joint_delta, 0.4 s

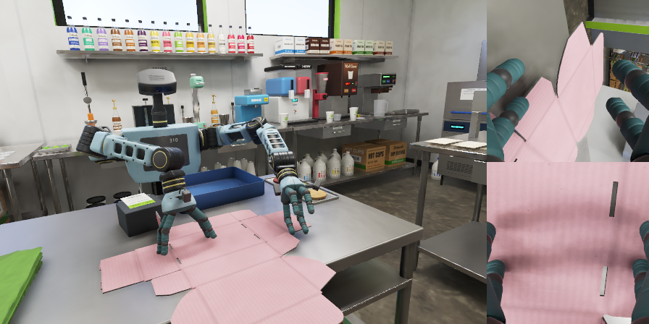R joints 108 8 -117 54 -74 63 -54, 668 -65 21, 37 5 -93, 12 -99 0, 112, tips 19 -66 131, 19 66 131, -19 68 130, -19 -67 131. L joints 105 29 -126 57 -64 15 1, 785 209 61, 82 -29 -50, 47 -17 87, 70, tips 19 43 131, 19 -43 131, -19 -44 131, -19 43 131. Torso joints 569. Base. Camera 1343 -210 390, -88 41 -24, 43 90 -5

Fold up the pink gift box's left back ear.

R492496495497496493501500t500500500i500500500m500492503r500505503 L535471497488502534531500t500500500i500500500m500501501r500500500 B500500500
